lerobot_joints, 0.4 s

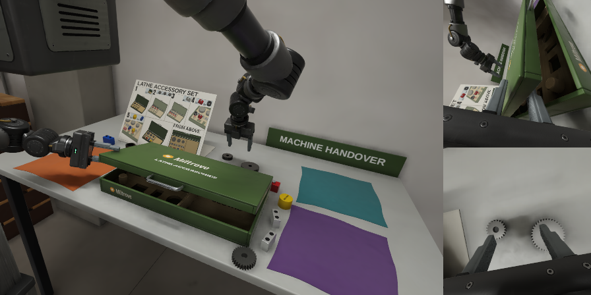R joints 53 35 -72 63 -49 -33 108, 642 -355 85, 37 -7 -93, -17 -99 1, 75. L joints -11 15 -21 94 -47 5 -79, 336 13 110, 35 -92 -17, -25 9 -96, 33. Torso joints 945. Base. Camera -266 -445 491, 89 16 -42, 22 -97 10
{"right_j1.pos": 53.5, "right_j2.pos": 34.7, "right_j3.pos": -71.7, "right_j4.pos": 62.7, "right_j5.pos": -49.1, "right_j6.pos": -32.8, "right_j7.pos": 108.0, "right_grip.pos": 68, "left_j1.pos": -10.8, "left_j2.pos": 15.4, "left_j3.pos": -20.8, "left_j4.pos": 94.2, "left_j5.pos": -46.8, "left_j6.pos": 5.3, "left_j7.pos": -79.4, "left_grip.pos": 30, "t1.pos": 944.7, "forward.pos": 0.0, "left.pos": 0.0, "turn_left.pos": 0.0}

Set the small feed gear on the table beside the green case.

{"right_j1.pos": 53.4, "right_j2.pos": 28.4, "right_j3.pos": -72.8, "right_j4.pos": 53.8, "right_j5.pos": -45.1, "right_j6.pos": -31.3, "right_j7.pos": 104.3, "right_grip.pos": 68, "left_j1.pos": -10.7, "left_j2.pos": 15.5, "left_j3.pos": -20.7, "left_j4.pos": 94.2, "left_j5.pos": -46.8, "left_j6.pos": 5.3, "left_j7.pos": -79.3, "left_grip.pos": 30, "t1.pos": 944.8, "forward.pos": 0.0, "left.pos": 0.0, "turn_left.pos": 0.0}
